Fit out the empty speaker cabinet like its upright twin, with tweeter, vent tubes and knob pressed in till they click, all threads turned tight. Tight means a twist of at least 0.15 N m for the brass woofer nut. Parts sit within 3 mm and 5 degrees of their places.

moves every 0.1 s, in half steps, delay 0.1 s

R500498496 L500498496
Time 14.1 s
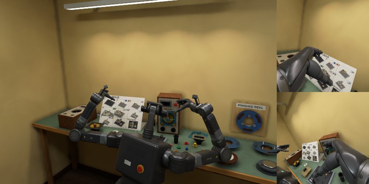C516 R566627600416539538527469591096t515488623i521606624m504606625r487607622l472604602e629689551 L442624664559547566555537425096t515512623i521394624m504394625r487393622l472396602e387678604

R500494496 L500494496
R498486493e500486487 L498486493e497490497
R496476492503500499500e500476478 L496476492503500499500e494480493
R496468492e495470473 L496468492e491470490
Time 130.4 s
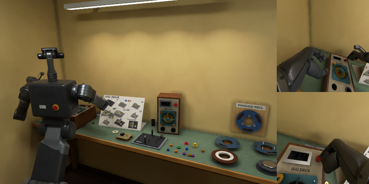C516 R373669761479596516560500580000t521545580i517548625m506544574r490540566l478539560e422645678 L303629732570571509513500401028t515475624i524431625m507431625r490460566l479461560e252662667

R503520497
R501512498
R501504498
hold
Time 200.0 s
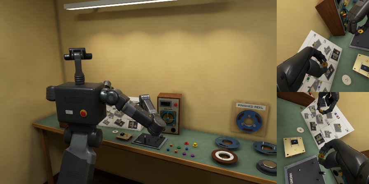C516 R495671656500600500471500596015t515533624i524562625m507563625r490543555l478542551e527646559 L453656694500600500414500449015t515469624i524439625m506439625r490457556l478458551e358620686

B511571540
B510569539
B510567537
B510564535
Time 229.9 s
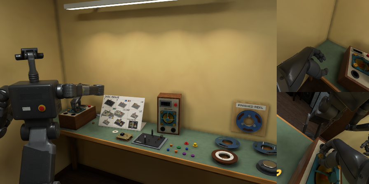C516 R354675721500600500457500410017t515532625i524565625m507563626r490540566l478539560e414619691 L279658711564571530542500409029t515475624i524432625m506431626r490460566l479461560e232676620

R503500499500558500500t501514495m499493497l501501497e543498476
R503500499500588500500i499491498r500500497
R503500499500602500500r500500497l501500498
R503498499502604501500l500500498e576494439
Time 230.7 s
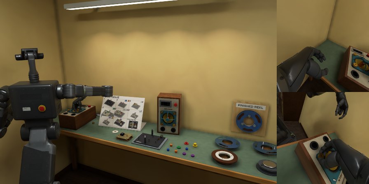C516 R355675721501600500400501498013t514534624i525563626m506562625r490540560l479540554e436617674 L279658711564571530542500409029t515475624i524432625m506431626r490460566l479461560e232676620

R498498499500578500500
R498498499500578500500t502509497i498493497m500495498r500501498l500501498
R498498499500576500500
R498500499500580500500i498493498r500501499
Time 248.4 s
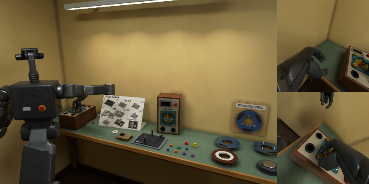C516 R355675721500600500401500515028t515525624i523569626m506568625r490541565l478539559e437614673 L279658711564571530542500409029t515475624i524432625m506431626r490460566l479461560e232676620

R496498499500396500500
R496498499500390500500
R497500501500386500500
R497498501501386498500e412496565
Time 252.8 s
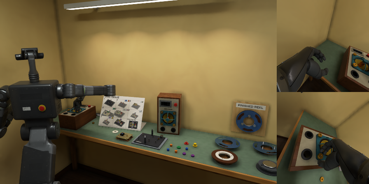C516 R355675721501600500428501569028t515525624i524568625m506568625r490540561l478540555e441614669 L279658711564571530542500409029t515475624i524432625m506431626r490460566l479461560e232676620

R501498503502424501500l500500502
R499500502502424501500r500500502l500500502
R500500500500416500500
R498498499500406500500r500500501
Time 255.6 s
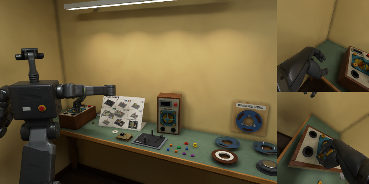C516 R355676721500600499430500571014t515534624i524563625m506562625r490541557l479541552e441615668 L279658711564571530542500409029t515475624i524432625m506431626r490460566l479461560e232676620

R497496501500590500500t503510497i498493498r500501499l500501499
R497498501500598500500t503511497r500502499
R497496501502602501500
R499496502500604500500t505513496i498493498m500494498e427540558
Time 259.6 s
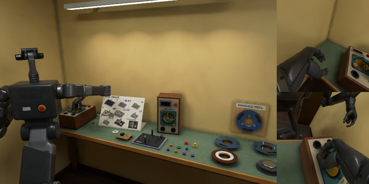C516 R355676721500600500406500466013t513534623i524563625m506562624r490541561l479540555e429617680 L279658711564571530542500409029t515475624i524432625m506431626r490460566l479461560e232676620

R501498498500556500500t505524490i497486495m500489495l500500498
R500498500500556500500t505521492i498488496m500491496r500501497l500500498
R500498500500556500500t506522491i498487495m500490495l500501498
R500498500500546500500t507525490i497485495m500488495
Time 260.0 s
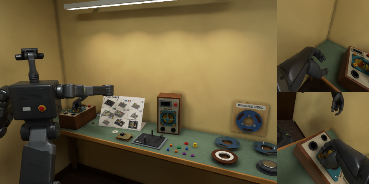C516 R355676721500600500400500507013t512535623i525563625m506562624r490541558l479540553e436615674 L279658711564571530542500409029t515475624i524432625m506431626r490460566l479461560e232676620

R499498502500524500500t508528487i496484494m500487494r499501498
Rl500501499
Rm499487494
Rr500501499
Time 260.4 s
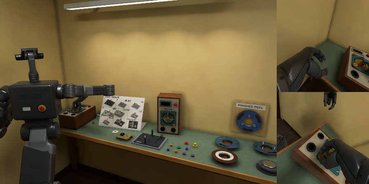C516 R355676721500600500403500523012t512535623i525562625m507562624r490542556l478541551e439614671 L279658711564571530542500409029t515475624i524432625m506431626r490460566l479461560e232676620

Rt505516494i498491497m499493497
R499494502t500501500i500499500m500499500r500500501
R499494502500494500500t500499500i500501500m501501500r500499500
R499492502500480500500t500499500i500502500m501502500
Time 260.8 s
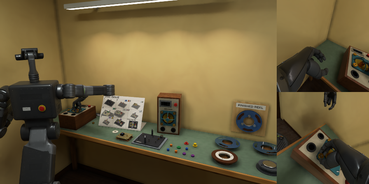C516 R355676721500600500402500522015t512533623i525563625m506563625r490542556l478541551e439614671 L279658711564571530542500409029t515475624i524432625m506431626r490460566l479461560e232676620

R499494502500456500500t500499500i500502500m501502500
R499496502501430498500t500498500i500502500m500502500e467506537
R498498499501412498500t501494500i499504500m500504500r500500503l500499503
R498498499500404500500t502494501m500505500r500499503
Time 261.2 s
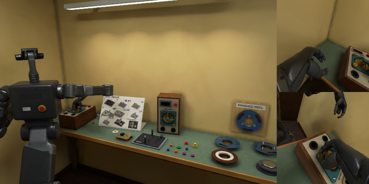C516 R355675721500600500401500484019t512532623i525567625m507565625r490542556l478541551e435615675 L279658711564571530542500409029t515475624i524432625m506431626r490460566l479461560e232676620

R498500499500422500500t503503501i499495500m499500500r500499510l501498508
R498502499498460499500t502504501i499495500m499500500r500499508
R498502499t502505500i499494500m499500500
R501504498t501502499i499498499m500499500
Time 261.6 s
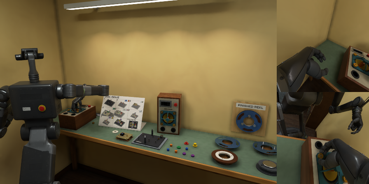C516 R355675722500600499418499443020t515532625i524566626m506568625r490540566l479539559e425618684 L279658711564571530542500409029t515475624i524432625m506431626r490460566l479461560e232676620

Rt502512496i499493498m500494498r500500498l500500499
R501502498502502501500t503521492i498489496m500489496r500500497l500500497
R500500500t503523491i498487496m500489496
R500500500500502500500i498486496r500500497l501501497
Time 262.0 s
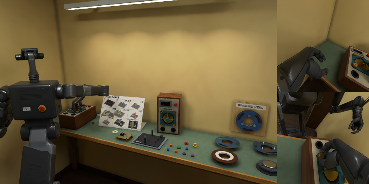C516 R355676721500600500417500444014t515535623i524565625m506563624r490540564l479539557e425618684 L279658711564571530542500409029t515475624i524432625m506431626r490460566l479461560e232676620

R498500499500512500500r500500497e508492495
R498498499500532500500l501501498
R501498498500550500500t503525490i498485495m499491497r500500497l500500498
R501500498500556500500t504524490i498486495l500500498
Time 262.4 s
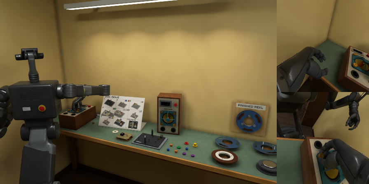C516 R355676721500600500408500462013t513535623i524564625m506563624r490540560l479540554e430617680 L279658711564571530542500409029t515475624i524432625m506431626r490460566l479461560e232676620

R500498500500556500500t506521492i498488496m500492497r500501497l500500498
R498498499500556500500t508522491i497487496m500491496l500501498
R498498499502556501500t510525489i497486495m500489495r500501498
R499498497502556501500t511528487i496484494m500488495r500501498e528484472
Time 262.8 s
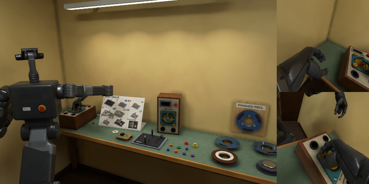C516 R355676721500600500400500497011t510536623i525563625m506562624r490541558l479541552e435616675 L279658711564571530542500409029t515475624i524432625m506431626r490460566l479461560e232676620

R499498497500546500500t512530486i496483493m500489495l500501499
Rt513529486i496483493r499501499
R498498499500508500500t514528486r499501499
Rt514527487
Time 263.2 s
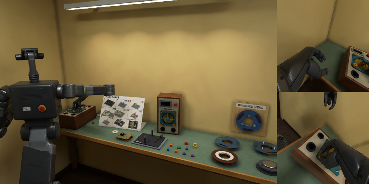C516 R355676721500600500403500522010t509537622i525563625m506561623r490542556l478542551e439614671 L279658711564571530542500409029t515475624i524432625m506431626r490460566l479461560e232676620

Rt515526488i496484494m499490496
hold
Rt512520492i496487496m500493497
R496496499t505508498i498495499m501498499
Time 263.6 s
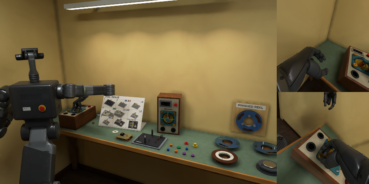C516 R355676721500600500403500523009t510537622i526563625m505560623r490542556l478542551e439614671 L280658711564571530542500409029t515475624i524432625m506431626r490460566l479461560e232676620

R496494499500498500500t499500500i500500499m501502500
R496492499500486500500t499499500i500501500m500502500
R498492499501470498500t500499499i500501499m500503500
R498494499501444498500t501499499i500502500m500503500
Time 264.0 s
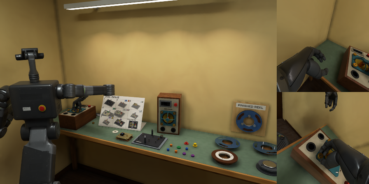C516 R355675721500600500401500516014t509535623i526565625m506562623r490542556l478542551e439614672 L280658711564571530542500409029t515475624i524432625m506431626r490460566l479461560e232676620

R500498500499420497500t501494500i500505500m500505501r500500501l500500501
R500500500498408499500t503492501i499505500m500506501r500500503l500498504e446508553
R497498501500408500500t506498502i498499500m500501501r500498510l501497509
R497500501500438500500i498494500m501497501
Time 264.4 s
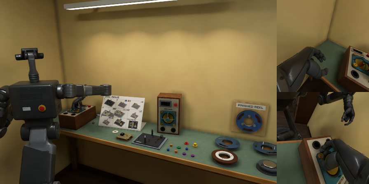C516 R355675721500600500409500460024t511529623i525569625m506568624r490542558l478541553e431616679 L279658711564571530542500409029t515475624i524432625m506431626r490460566l479461560e232676620

R498502499t503503501i499490501m501491501
R501504498501496498500t501504500i500496500m500496500
R501504498t500501500i500499500m499500500
R503504499500502500500t501512497i499495498m499496498r500500499l500500499
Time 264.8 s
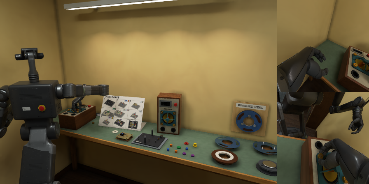C516 R355676721500600500418500443017t515531624i524564626m506563625r490540566l479539560e425617684 L279658711564571530542500409029t515475624i524432625m506431626r490460566l479461560e232676620

R503502499500504500500t503524491i498488496m500489495r500500497l501500497
Rt504533484i497482493m500483492
R500498500500504500500i497482493r500500497
R501498498500522500500t504531485i496481493m499482492r500500497l501500497
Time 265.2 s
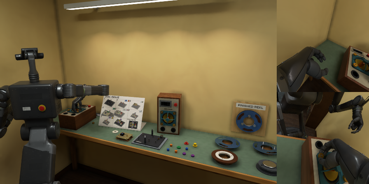C516 R355676722500600500417500444013t515535623i525563625m506563625r490540563l479539557e425617684 L279658711564571530542500409029t515475624i524432625m506431626r490460566l479461560e232676620

R501498498500542500500
R501498498500554500500t504530486i496482493m499483492r500500497
R500498500502556501500t506528487i497484494m499484492r500501497l500500498e538488467
R499498502502556501500t507526489i497486495m499485493l500500498
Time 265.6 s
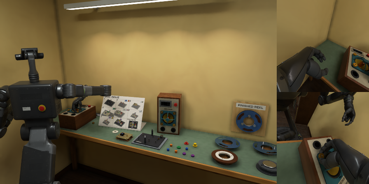C516 R355676721500600499404500472012t511535623i525561625m507563625r490540560l479539555e431617679 L279658711564571530542500409029t515475624i524432625m506431626r490460566l479461560e232676620

R499498502500556500500t509523491i497488496m499486494r500501497l500501498
R499498504500558500500t511521492i497489496
R499498504500556500500t513520492i497491496r500501498l500501499
R500498504502536501500t514519493i497491497m499487495l500501499
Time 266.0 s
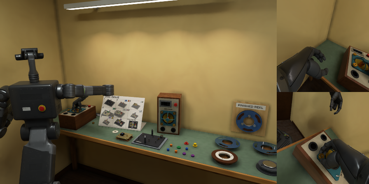C516 R355676721500600500401500517011t509536623i525561625m507562625r490541557l479540552e438614672 L279658711564571530542500409029t515475624i524432625m506431626r490460566l479461560e232676620

R500498500500514500500t513518494m499489496r500501499
Rt512519493i497488496m499493497r500501499l500501499
Rt512518493m500495497l500501499
Rt510514495i497490497m500496498
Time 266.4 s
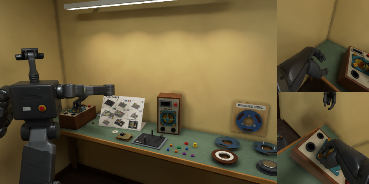C516 R355676722499600500403500523010t511536623i525563625m506558624r490542556l478541551e439614671 L279658711564571530542500409029t515475624i524432625m506431626r490460566l479461560e232676620

Rt504505499i499496499m500499500
Rt500499500i500501500m500501500l500499501
Rt500499500m500501500
R500498496t500498500i500502500m500502500
Rt501498500i500502500m500503500
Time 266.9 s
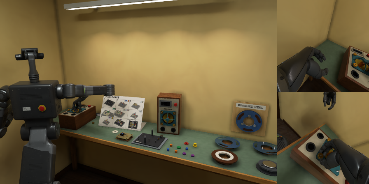C516 R355676721500600500403500523014t510534623i525565625m506560624r490543556l478541551e439614671 L279658711564571530542500409029t515475624i524432625m506431626r490460566l479461560e232676620

Rt501494500i500505500m500506500r500499501l501500501
Rt503492501i499508500m501509501r500499502
Rt503493501i499506500m501509501r500498506l501499505
Rt503495501i499502500m500505501r500499504l500499504
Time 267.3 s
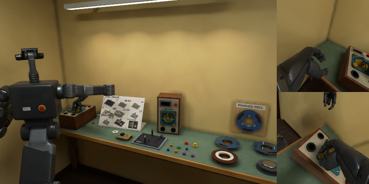C516 R355676721500600499403500523027t512527624i525571626m506568625r490542557l478540552e439614671 L279658711564571530542500409029t515475624i524432625m506431626r490460566l479461560e232676620

Ri499499500m500501500r500499503
Ri499498500r500500502l500500502
R499496502t501499500
Ri500499500r500500502l501500502
R498494499t501500500r500500502
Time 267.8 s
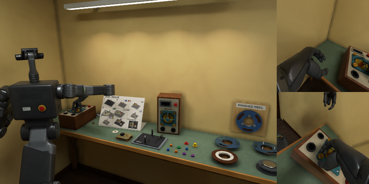C516 R355676721500600500403500523032t514524624i523570625m506570625r490541562l478539557e439614671 L279658711564571530542500409029t515475624i524432625m506431626r490460566l479461560e232676620

R499474497l500500502
R499450497r500500502l500500502e504476500
R498442499r500500502
R498446499
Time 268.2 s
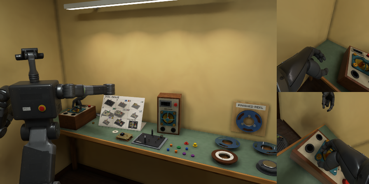C516 R355671721500600500403500523032t515524624i524570625m506570625r490541564l478539559e439611671 L279658711564571530542500409029t515475624i524432625m506431626r490460566l479461560e232676620

R498466499
R500486500
hold
hold
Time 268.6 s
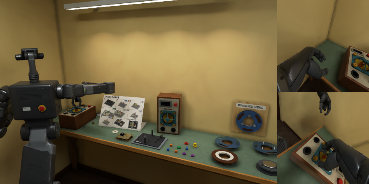C516 R355664721500600500403500523032t515524624i524570625m506570625r490540566l478539560e440609671 L279658711564571530542500409029t515475624i524432625m506431626r490460566l479461560e232676620

hold
hold
hold
R496498499
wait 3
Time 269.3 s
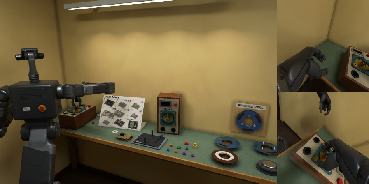C516 R355664721500600500403500523032t515524624i524570625m506570625r490540566l478539560e440609671 L279658711564571530542500409029t515475624i524432625m506431626r490460566l479461560e232676620

R500500478500510500500
R503500458500520500500
R511498442500528500500
R519498437500534500500
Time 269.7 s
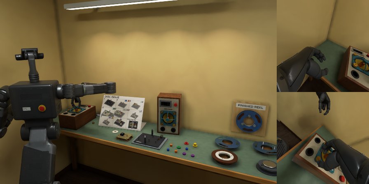C516 R355664716500600500405500532032t515524624i524570625m506570625r490540566l478539560e442608668 L279658711564571530542500409029t515475624i524432625m506431626r490460566l479461560e232676620

R539498453500536500500
R558498477500538500500
R570498502500538500500
R573500517500538500500
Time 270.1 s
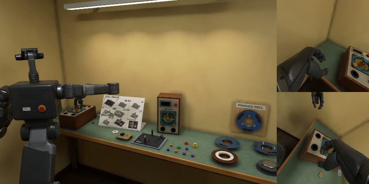C516 R367663708500600500420500559032t515524624i524570625m506570625r490540566l478539560e451606652 L279658711564571530542500409029t515475624i524432625m506431626r490460566l479461560e232676620

R571506527500538500500
R567514533500538500500
R558524539498536499500
R547536541498536499500
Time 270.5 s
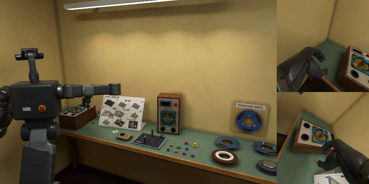C516 R380666714499600500437499577032t515524624i524570625m506570625r490540566l478539560e454605645 L280658711564571530542500409029t515475624i524432625m506431626r490460566l479461560e232676620

R533548544500538500500
R520558544501538498500e487514534
R507562543501538498500
R500562540502536501500
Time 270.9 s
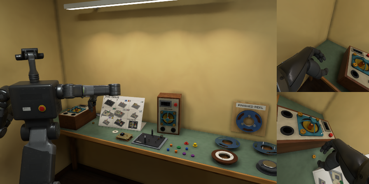C516 R387677723500600499460500592032t515524624i524570625m506570625r490540566l478539560e453607648 L280658711564571530542500409029t515475624i524432625m506431626r490460566l479461560e232676620

R497562537500536500500
R497558535500534500500t500499500
R496544528501528498500
R497532520501520498500
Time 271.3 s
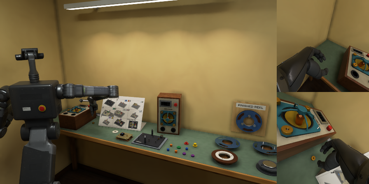C516 R387690731500600499484500599032t515523624i524570625m506570625r490540566l478539560e448614657 L280658711564571530542500409029t515475624i524432625m506431626r490460566l479461560e232676620

R498516510502510501500
R499504502502504501500
R498498499
hold
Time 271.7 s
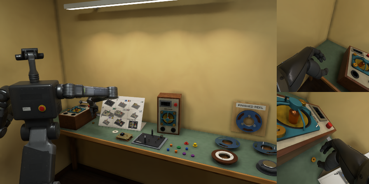C516 R387693733500600500491500600032t515523624i524570625m506570625r490540566l478539560e446617660 L280658711564571530542500409029t515475624i524432625m506431626r490460566l479461560e232676620

R498502499
R498520499498500499500
R497542497
R497554497
